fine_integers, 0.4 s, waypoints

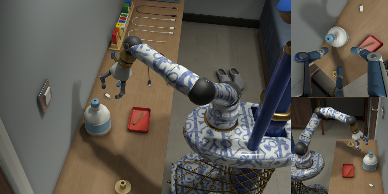R 559 5 264, 34 1 -94, -94 -1 -34, 66, tips 0 -41 146, 35 21 147, -36 21 146. Base. Camera 406 1025 1257, 1 -70 -71, -100 -4 2
55854,498,26405,-20453,20156,-3533,6629,0,-4116,14627,3543,2084,14691,-3569,2053,14615,0,0,0

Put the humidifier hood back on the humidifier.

done
